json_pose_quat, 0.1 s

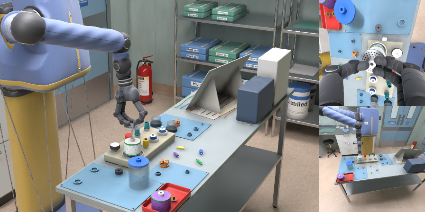R 668 -214 148, 18 -2 -98, -98 0 -18, 8, tips 0 -18 159, 15 14 160, -15 13 160. Base. Camera 1766 -1876 1052, -46 80 -38, 87 50 0
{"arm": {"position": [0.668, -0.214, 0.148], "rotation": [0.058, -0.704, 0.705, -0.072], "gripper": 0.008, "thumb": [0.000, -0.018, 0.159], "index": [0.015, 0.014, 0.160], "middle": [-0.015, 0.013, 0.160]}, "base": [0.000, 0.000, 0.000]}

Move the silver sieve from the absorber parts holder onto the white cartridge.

{"arm": {"position": [0.669, -0.213, 0.149], "rotation": [0.058, -0.703, 0.703, -0.087], "gripper": 0.000, "thumb": [0.000, -0.013, 0.156], "index": [0.015, 0.009, 0.158], "middle": [-0.015, 0.009, 0.158]}}
